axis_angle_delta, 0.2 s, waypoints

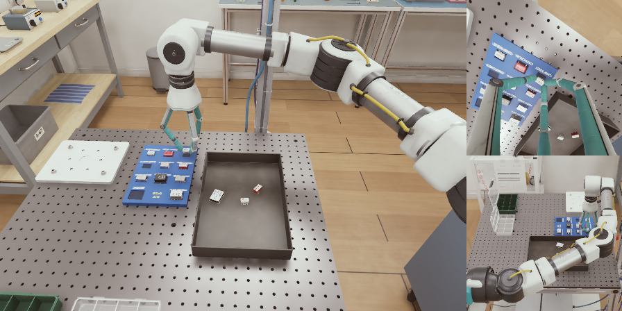R 600 -530 939, 1 0 -100, -100 -1 -1, 14, tips 0 -25 200, 5 4 199, -8 4 200. Base. Camera 452 94 1482, 3 -74 -67, -100 -4 1

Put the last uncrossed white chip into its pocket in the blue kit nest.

position: 0.1 -0.1 -0.6; rotation: -0.83 -0.46 -0.32 0.4; gripper: 0.0; thumb: 0.0 0.3 -0.1; index: -0.2 -0.3 -0.1; middle: 0.0 0.0 0.0
base: 0.0 0.0 0.0
